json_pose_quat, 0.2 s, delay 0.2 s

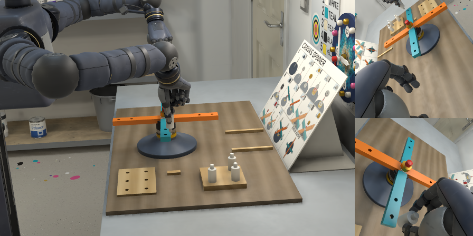R 453 -204 1013, 0 0 -100, 25 97 0, 7, tips 15 31 124, 15 62 125, 7 44 63, -10 42 56, -22 41 51. L 430 271 1039, 0 1 -100, -19 98 1, 44, tips 15 -17 125, 23 -76 125, 6 -76 125, -10 -40 66, -22 -39 60. Base. Camera 408 -1687 1569, 4 93 -35, 100 -6 -4
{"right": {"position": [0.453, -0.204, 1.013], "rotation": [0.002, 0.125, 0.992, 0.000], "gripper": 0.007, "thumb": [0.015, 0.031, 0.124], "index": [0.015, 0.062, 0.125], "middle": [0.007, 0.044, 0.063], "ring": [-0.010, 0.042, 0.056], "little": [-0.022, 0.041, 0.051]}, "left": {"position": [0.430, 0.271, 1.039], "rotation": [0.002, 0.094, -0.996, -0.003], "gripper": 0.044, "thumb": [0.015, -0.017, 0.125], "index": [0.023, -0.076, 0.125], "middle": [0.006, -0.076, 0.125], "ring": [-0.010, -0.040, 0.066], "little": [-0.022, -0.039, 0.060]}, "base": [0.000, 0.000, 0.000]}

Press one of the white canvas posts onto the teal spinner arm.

{"right": {"position": [0.442, -0.195, 1.016], "rotation": [0.000, 0.125, 0.992, 0.001], "gripper": 0.000, "thumb": [0.017, 0.047, 0.120], "index": [0.018, 0.047, 0.120], "ring": [-0.011, 0.042, 0.056], "little": [-0.021, 0.041, 0.051]}, "left": {"position": [0.431, 0.271, 1.040], "rotation": [0.001, 0.094, -0.996, -0.003], "gripper": 0.045}, "base": [0.000, 0.000, 0.001]}
